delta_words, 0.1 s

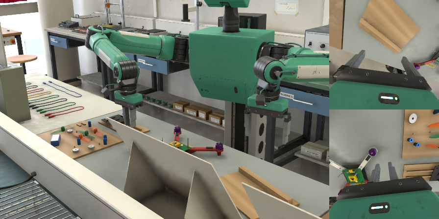R -153 568 1472, 0 100 0, -72 0 70, 25. L 294 509 1171, 0 100 0, -79 0 61, 110. Base. Camera 680, -1 33 94, 100 4 0

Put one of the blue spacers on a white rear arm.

R left 54 down 2 away 19 ccw 2 L right 0 tipaway 0 B500500500
